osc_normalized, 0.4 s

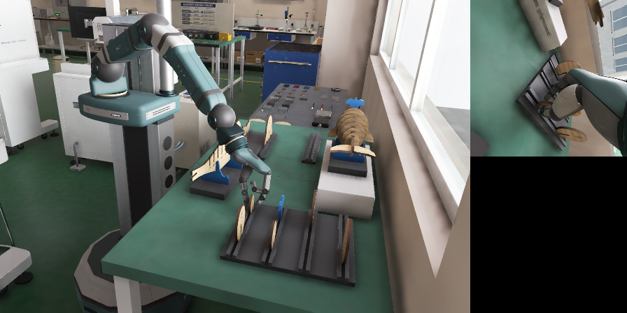R 297 694 44, 39 7 -92, -16 99 1, 7, tips 15 31 124, 15 63 125, 6 44 74. Base. Camera 1103 1009 541, -83 -39 -40, -43 90 3

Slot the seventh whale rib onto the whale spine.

[0.001, -0.001, -0.002, 0.000, 0.000, 0.000, 1.00, 0.000, 0.036, 0.000, 0.003, -0.042, 0.001, 0.000, 0.000, 0.000, 0.000, 0.000, 0.000]
